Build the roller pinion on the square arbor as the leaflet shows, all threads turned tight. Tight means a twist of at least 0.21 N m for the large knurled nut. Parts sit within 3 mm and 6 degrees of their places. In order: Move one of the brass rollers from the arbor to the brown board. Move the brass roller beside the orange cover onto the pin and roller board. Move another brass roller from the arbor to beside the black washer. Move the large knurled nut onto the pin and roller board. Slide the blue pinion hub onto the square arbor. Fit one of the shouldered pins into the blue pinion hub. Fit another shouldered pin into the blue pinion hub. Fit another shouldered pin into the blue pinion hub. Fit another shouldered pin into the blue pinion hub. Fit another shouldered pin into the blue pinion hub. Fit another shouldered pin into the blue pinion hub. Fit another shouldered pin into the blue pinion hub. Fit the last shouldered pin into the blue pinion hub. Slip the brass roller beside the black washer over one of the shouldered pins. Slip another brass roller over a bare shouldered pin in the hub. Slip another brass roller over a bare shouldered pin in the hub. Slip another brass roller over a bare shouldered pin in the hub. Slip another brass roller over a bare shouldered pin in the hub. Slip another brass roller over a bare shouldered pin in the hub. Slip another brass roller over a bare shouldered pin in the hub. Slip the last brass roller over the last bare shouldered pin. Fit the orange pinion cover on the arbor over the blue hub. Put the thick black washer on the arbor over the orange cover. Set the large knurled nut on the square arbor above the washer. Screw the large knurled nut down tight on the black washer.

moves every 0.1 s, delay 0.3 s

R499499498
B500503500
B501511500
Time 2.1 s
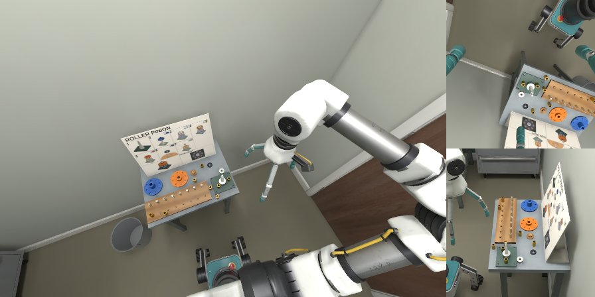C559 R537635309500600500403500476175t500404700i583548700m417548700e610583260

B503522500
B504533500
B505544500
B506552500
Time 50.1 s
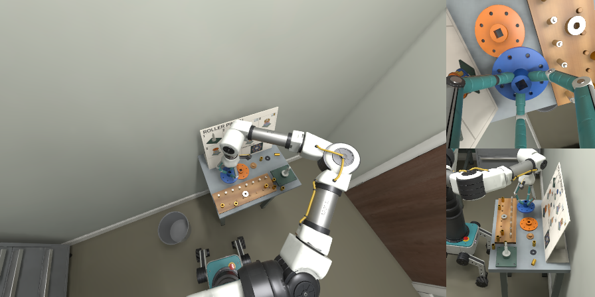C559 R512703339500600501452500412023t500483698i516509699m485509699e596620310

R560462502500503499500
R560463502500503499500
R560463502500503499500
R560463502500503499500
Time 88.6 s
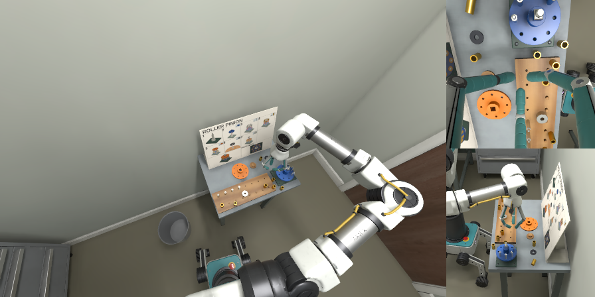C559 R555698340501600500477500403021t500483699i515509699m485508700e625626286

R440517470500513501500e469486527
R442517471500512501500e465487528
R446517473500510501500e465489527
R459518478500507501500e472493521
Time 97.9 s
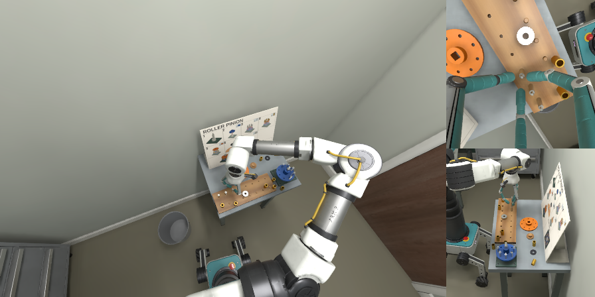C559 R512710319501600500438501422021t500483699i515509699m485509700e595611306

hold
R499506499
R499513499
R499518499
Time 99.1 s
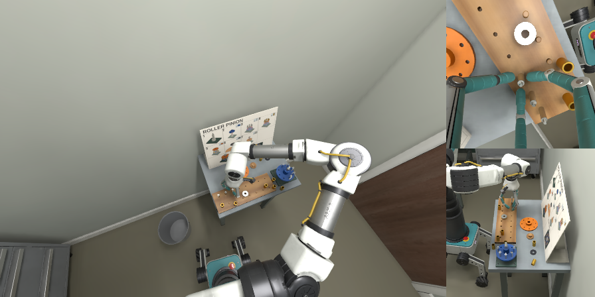C559 R511718319500600500438500422021t500483699i515509699m485509700e593613308

Rt500504501i497498501m504497500
Rt500504501i497498501m505498500
Rt500505500i496498500m505498500
Rt500506500i495497500m505498500
Rt500503499i496498499m503498499
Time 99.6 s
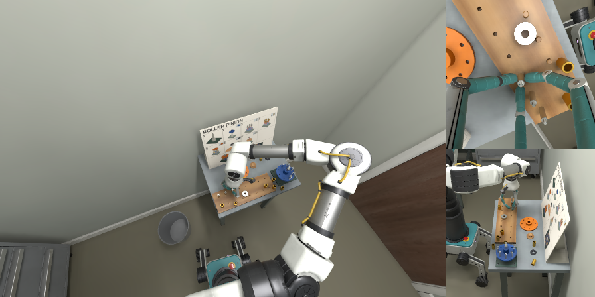C559 R511718319500600500438500422011t500489700i511506700m490505700e593613308

Rt500507497i491495496m508495496
Rt500509496i488493494m511493494
hold
R499494499500501500500t500508497
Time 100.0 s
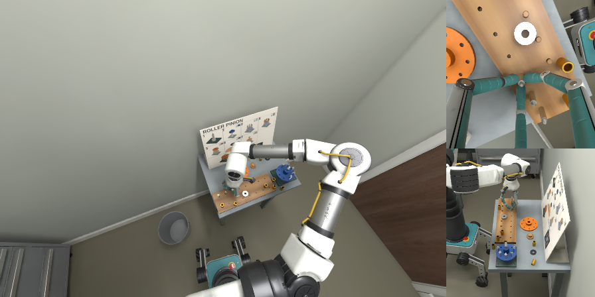C559 R511718320500600500438500422007t500491700i510506700m492505700e593613308

R500485499
R509477503500503500500i489494496m510494496
R523472509500506500500e529502482
R539474516500510500500e543508475
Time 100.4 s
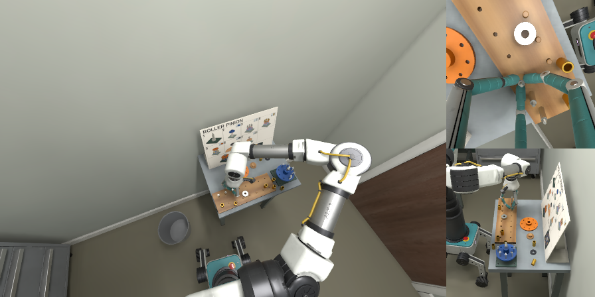C559 R511717319500600500437500422006t500491699i509506699m492505699e594613308

R551479521500513500500e550515471
R557484523500515500500e549518469
R560487524500516500500e546520468
R560488524500518499500e541519469
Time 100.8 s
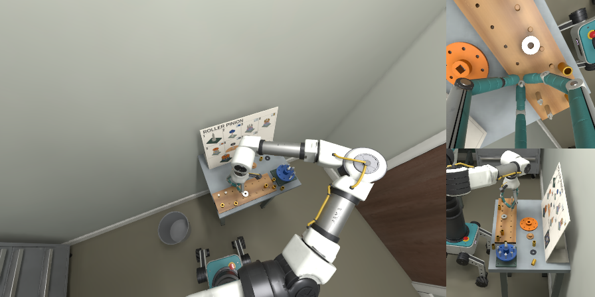C559 R522709324500600500431500428006t500492699i509506700m492505699e605614301

R560489524500518499500e538522470
R560489524500519499500
R560489525500518499500
R560490525500518499500
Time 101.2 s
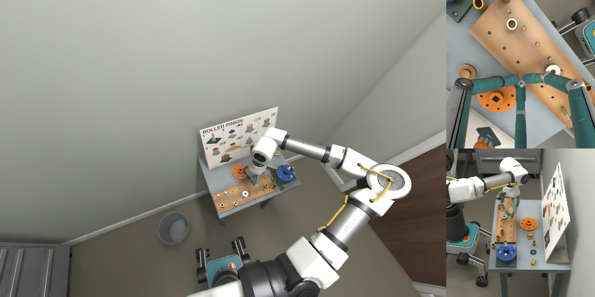C559 R541705332499600500418499442006t500492699i509506700m492505699e619620291

R560490525500517499500
R558494524500516499500
R556499522500514499500e516520484
R545507518500510499500e512519489
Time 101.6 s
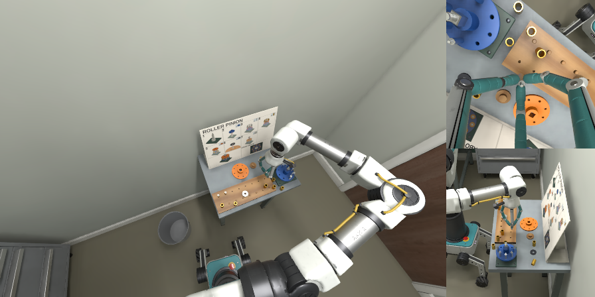C559 R560702341499600500408499460006t500492699i509506700m492505699e628626282

R529515511501507499500e508515493
R513516505m511495496e504511498
R504511501
hold
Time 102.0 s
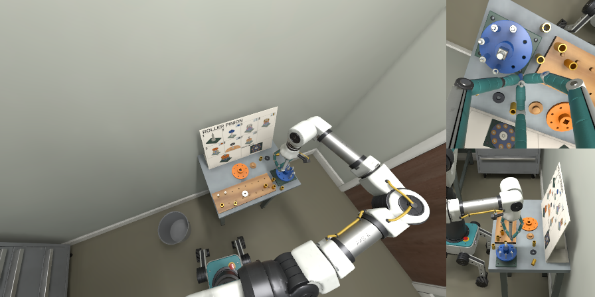C559 R575704347499600499404499472006t500492699i509506700m492505699e632632278

hold
hold
hold
R499500499
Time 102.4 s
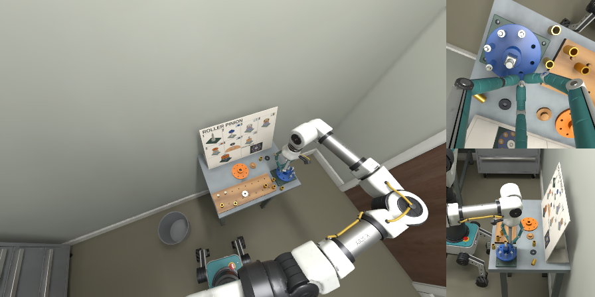C559 R577707348500600500404500474006t500492699i509506700m492505699e632633278

R499501499
R499504499
R499505499
R499506499
R500506498
R500505498
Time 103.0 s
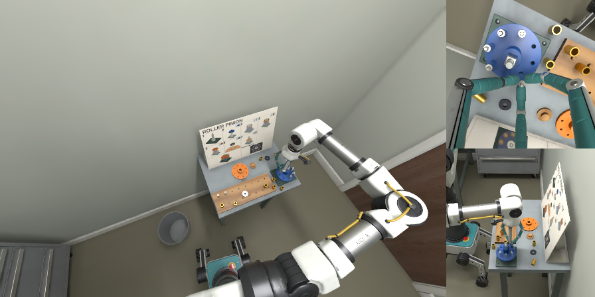C559 R577708348500600500404500474006t500492699i509506700m492505699e632633278

hold
hold
hold
hold
